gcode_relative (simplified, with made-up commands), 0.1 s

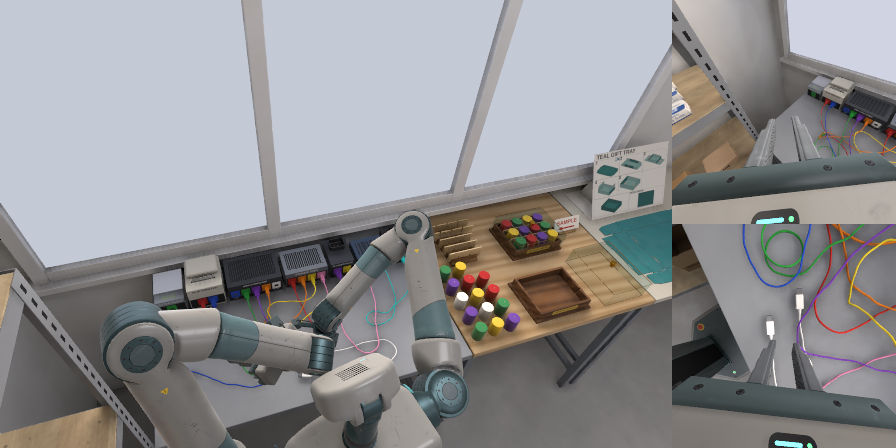R 417 -89 67, 7 9 -99, 77 -64 0, 30. L 366 154 403, 64 51 -57, 62 -79 0, 30. Base. Camera -183 212 1348, 61 -35 -71, -47 -88 3

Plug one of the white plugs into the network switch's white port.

T1 G91 G1 X-2.6 Y8.0 Z-3.0 A0.9 B-0.8 C3.0 S30.1
